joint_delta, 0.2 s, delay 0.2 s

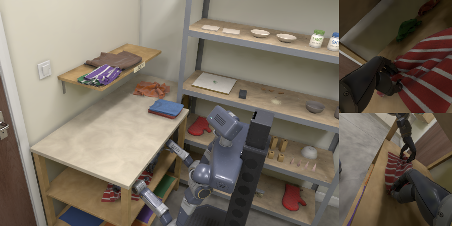R joints 0 29 7 83 42 -101 -70, 499 -102 502, 3 13 -99, 24 96 14, 0, tips 16 40 123, 21 54 126, 4 54 125, -13 48 122, -27 50 109. L joints 39 24 -52 93 22 -53 -3, 579 140 493, 27 -9 -96, -91 30 -29, 36, tips 14 -21 124, 21 -72 125, 4 -72 125, -13 -73 122, -28 -75 109. Torso joints 211. Base. Camera -129 1246 1837, 31 -80 -50, -91 -40 7

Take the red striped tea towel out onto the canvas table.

R502501500499500499498500t501509497i499493498m500498499r500500500l500501500 L497499500496498506502499t499500500i500500500m500499500r500500500l500500500 B500500500
